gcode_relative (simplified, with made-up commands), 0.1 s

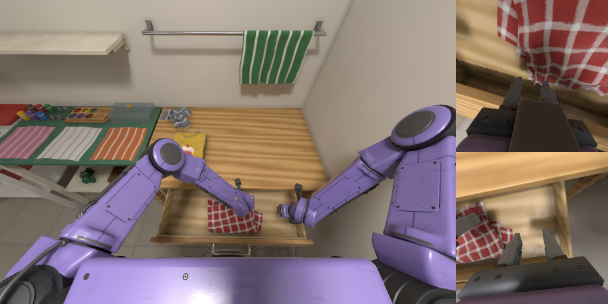R 322 -255 821, 30 0 -95, 0 -100 0, 44. L 387 -81 763, 39 -14 -91, 0 99 -15, 41. Base. Head 0 54. Camera 123 0 1546, 58 0 -81, 0 -100 0

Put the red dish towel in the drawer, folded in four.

T2 G91 G1 X5.1 Y1.8 Z-5.5 A0.4 B0.0 C0.0 S39.1
